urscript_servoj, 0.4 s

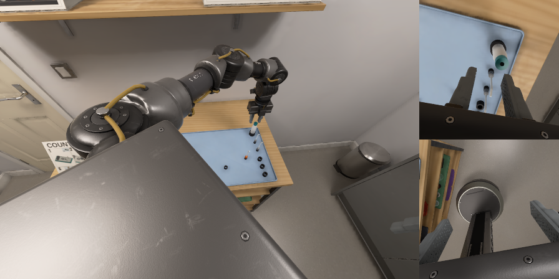R joints 125 33 -105 130 -74 25 -173, 411 -206 412, 0 0 -100, 0 -100 0, 110. L joints 83 25 -106 47 -72 8 -8, 647 350 147, 0 0 -100, 84 -54 0, 36. Torso joints 917. Base. Head 52 54. Camera 100 58 753, 36 46 -81, 78 -62 0
servoj([2.1787, 0.5694, -1.8365, 2.2759, -1.2922, 0.4306, -3.0116]) # right
rq_move(0) # right
servoj([1.4524, 0.4394, -1.8510, 0.8285, -1.2506, 0.1400, -0.1376]) # left
rq_move(172) # left
set_torso([0.917])
set_base([0.000, 0.000, 0.0000])
set_head([0.8996, 0.9401])

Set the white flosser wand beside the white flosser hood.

servoj([2.2022, 0.5782, -1.8118, 2.3472, -1.2813, 0.4381, -2.9403]) # right
servoj([1.4632, 0.5058, -1.8139, 0.9715, -1.2592, 0.0799, -0.0741]) # left
set_base([0.024, 0.000, -0.0067])
set_head([0.8977, 0.9402])
